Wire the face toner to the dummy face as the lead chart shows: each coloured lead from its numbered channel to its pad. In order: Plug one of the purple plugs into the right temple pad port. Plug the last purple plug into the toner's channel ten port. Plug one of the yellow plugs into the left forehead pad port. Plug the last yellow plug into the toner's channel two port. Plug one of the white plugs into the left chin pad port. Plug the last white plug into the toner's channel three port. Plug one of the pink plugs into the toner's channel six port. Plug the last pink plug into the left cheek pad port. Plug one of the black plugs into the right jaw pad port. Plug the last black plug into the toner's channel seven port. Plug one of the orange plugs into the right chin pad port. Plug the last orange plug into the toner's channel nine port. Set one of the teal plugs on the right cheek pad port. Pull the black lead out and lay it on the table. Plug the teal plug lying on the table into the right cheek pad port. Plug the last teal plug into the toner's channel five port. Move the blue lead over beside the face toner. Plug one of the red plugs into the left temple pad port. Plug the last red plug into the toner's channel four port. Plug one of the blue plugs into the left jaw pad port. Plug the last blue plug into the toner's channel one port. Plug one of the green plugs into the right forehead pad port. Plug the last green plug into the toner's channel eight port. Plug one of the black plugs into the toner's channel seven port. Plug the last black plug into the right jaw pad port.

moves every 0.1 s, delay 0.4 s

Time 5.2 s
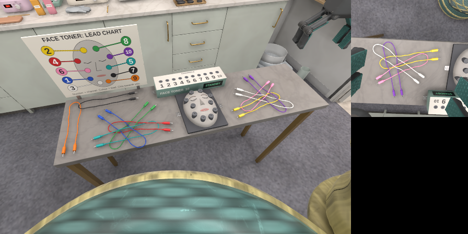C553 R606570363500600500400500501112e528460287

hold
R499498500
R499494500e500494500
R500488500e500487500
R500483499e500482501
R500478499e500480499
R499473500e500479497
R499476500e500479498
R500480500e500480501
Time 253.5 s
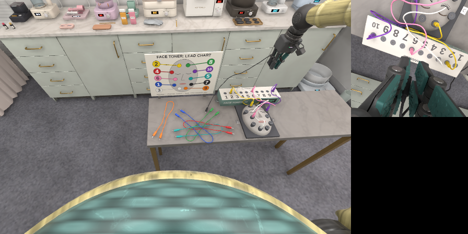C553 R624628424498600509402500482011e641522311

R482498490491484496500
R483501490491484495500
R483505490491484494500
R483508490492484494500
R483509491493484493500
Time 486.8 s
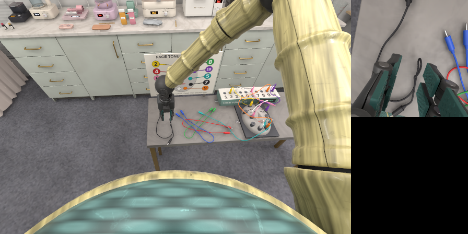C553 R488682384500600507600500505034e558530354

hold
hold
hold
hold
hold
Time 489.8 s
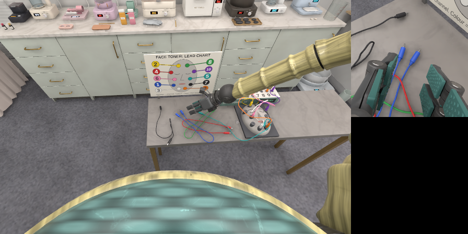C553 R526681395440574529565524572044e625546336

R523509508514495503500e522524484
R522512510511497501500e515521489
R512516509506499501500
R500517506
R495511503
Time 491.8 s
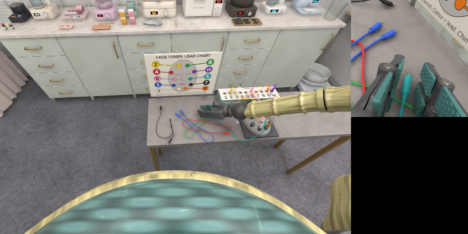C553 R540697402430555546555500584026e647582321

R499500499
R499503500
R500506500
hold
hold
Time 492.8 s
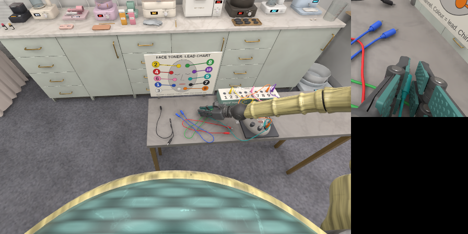C553 R540698402430554546555500584012e647583321

hold
R502490498
R505475496
R507460493
R508452488
R509449485
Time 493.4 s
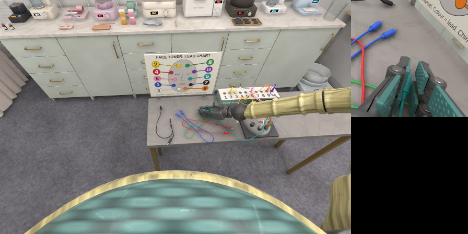C553 R540698402430554546555500584011e647584321

R509450484
R508454484
R507458484499500500500
R508462485
R512465487
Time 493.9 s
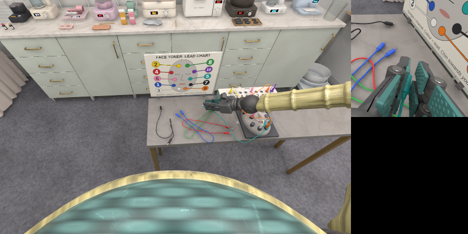C553 R545674396430554547555500583011e655569311

R514467488
R517469488
R520471488
R523472488
R529473488
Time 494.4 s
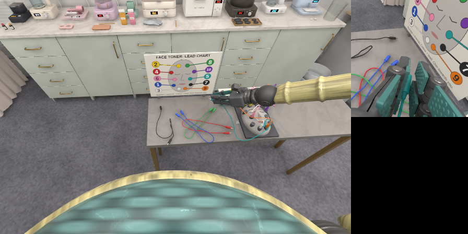C553 R552651388430554547555500583011e658541299

R537472488500500499500
R542473487499501497500
R545475487497503496500e475446477
R545476489495506493500e468445479
R545476490493510491500e460443482
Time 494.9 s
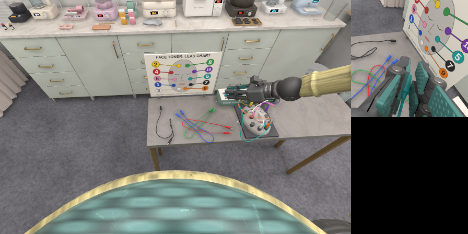C553 R567636381430554547556500583011e654516287

R544476491492512489500e451442488
R543477494491512488500e442445496
R542478497489512489500
R542479501489513490500
R542479505489513490500
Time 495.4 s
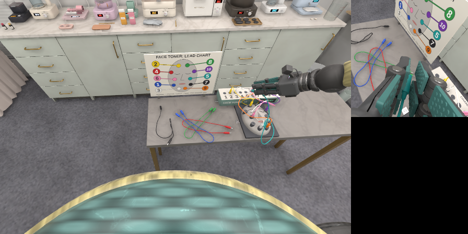C553 R591623374444566550567500575011e636487276

R543479506488513490500
R544478510488513491500
R543479513488513491500
R543479516487512492500
R542479517487512493500
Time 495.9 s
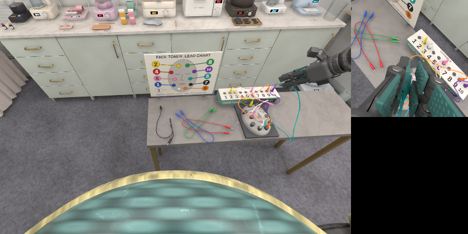C553 R615611374468584544582501557011e599467285

R542478517487513493500
R541476516487513494500
R538471515487513494500e477523534
R535467514486512495500
R528460512487511496500
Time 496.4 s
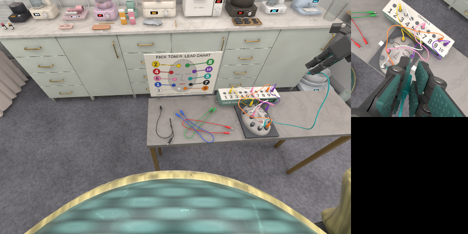C553 R636601380486594530592501538011e574469302

R519454510489510497500
R512453506491508498500
R507455503494505499500
R504464501497503499500
R502473501
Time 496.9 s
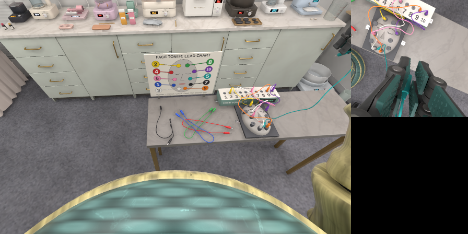C553 R655580387499600506599501514011e561481321

R500485501
hold
hold
R499499499
hold
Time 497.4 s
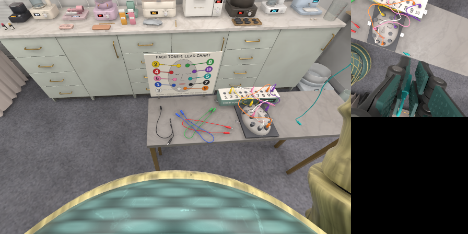C553 R658563388500600500600500509011e561481321

hold
hold
hold
hold
hold
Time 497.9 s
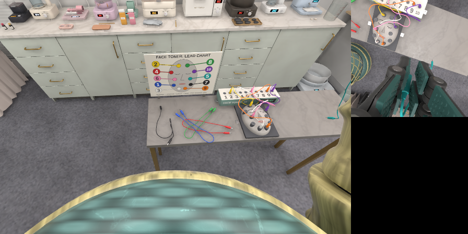C553 R658563388500600500600500509011e561481321

hold
hold
hold
hold
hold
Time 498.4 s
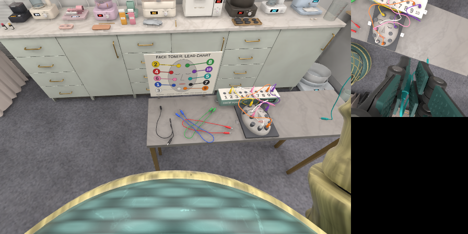C553 R658563388500600500600500509011e561481321

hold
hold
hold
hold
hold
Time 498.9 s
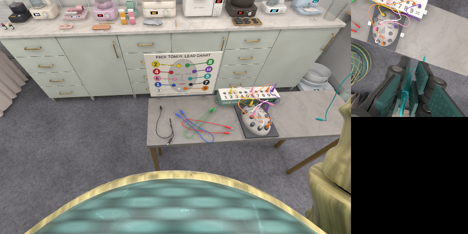C553 R658563388500600500600500509011e561481321

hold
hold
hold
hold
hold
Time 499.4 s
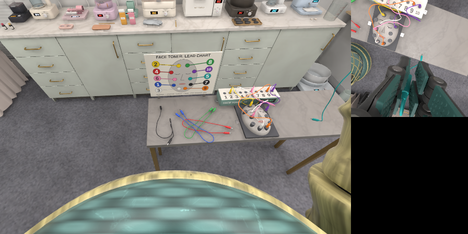C553 R658563388500600500600500509011e561481321

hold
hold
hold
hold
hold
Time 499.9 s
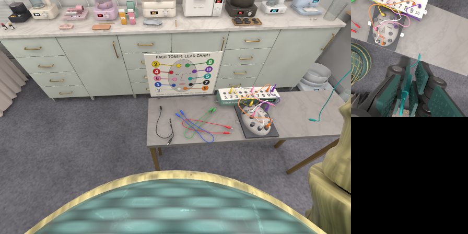C553 R658563388500600500600500509011e561481321

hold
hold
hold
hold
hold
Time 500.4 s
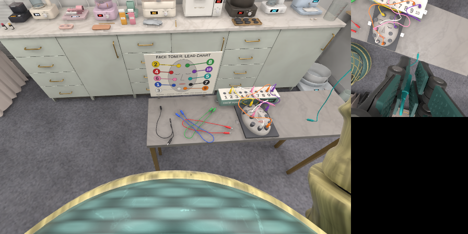C553 R658563388500600500600500509011e561481321

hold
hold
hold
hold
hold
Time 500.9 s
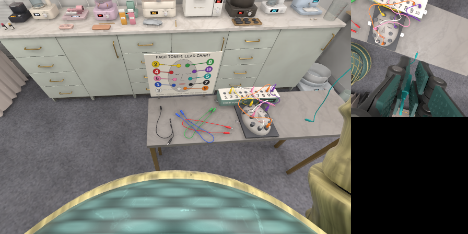C553 R658563388500600500600500509011e561481321

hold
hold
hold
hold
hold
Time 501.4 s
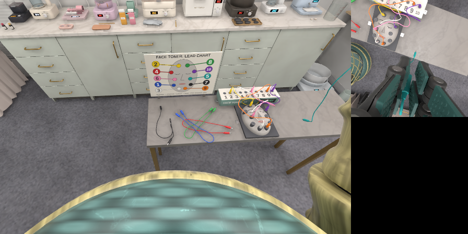C553 R658563388500600500600500509011e561481321

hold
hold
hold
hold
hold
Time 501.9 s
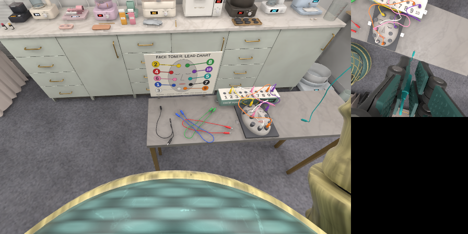C553 R658563388500600500600500509011e561481321

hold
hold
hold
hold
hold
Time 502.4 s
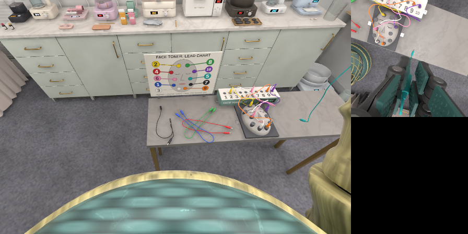C553 R658563388500600500600500509011e561481321

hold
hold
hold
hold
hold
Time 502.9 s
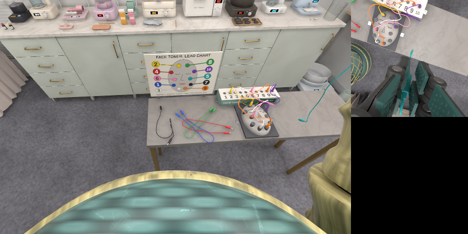C553 R658563388500600500600500509011e561481321

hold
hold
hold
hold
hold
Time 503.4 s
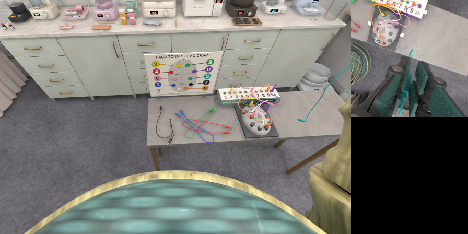C553 R658563388500600500600500509011e561481321

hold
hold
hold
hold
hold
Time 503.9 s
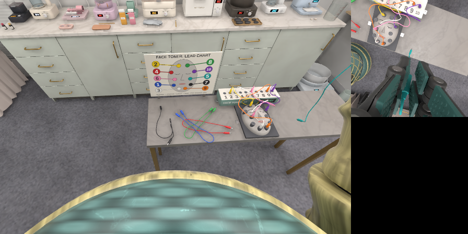C553 R658563388500600500600500509011e561481321

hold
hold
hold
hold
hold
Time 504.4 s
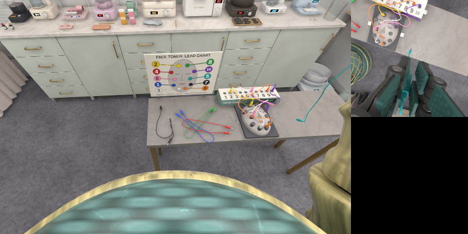C553 R658563388500600500600500509011e561481321

R494488504500498500500
R487475509501496500500
R479464512501495500500
R472459514501493500500
R463465514501492501500
R456474514501493501500e474493492
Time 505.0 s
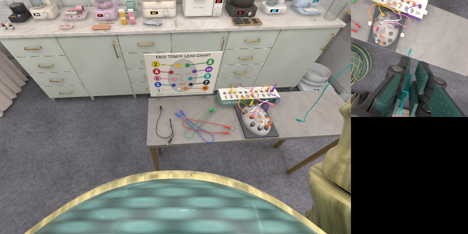C553 R657561389500600500599500510011e560481320

R451484513502493501500e468495493
R447491512502493501500e467495491
R445495510501493501500
R446498509501493501500
R446501508501493501500
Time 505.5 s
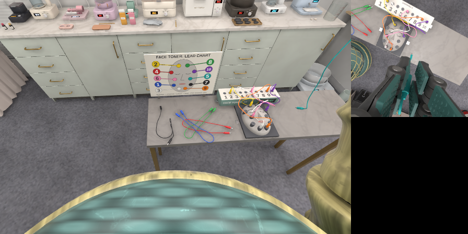C553 R638542398500600503597500524011e547475315

R446501509501493501500
R446501509501493501500e483490482
R446501508501492501500e496483475
R447500507502492501500e501483475
R447500508502492502500e498488480
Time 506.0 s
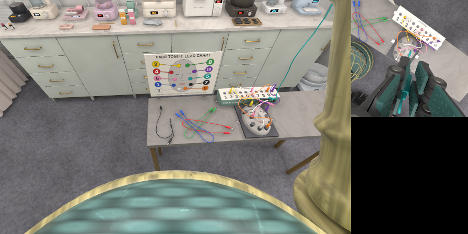C553 R612541403498600505594500535011e532474311

R446500509501492502500e498491484
R445501509500491501500e498493488
R445501509500489500500e495496491
R446501508500488501500e500496493
R446500508500489501500e501497495
